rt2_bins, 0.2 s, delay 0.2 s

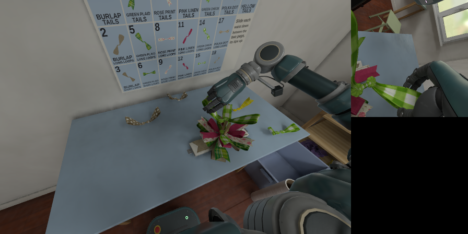R 412 -262 1079, 40 30 -87, -53 85 5, 34, tips 15 19 124, 23 68 126, 6 69 125, -10 43 56, -22 42 51. Base. Head -17 49. Camera 126 -29 1408, 63 -19 -75, -30 -96 0

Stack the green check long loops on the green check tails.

0 128 128 128 129 128 127 204 128 128 128 128 128 128 128 128 128 128 128 128 128 128 128 128 128 128 128 128
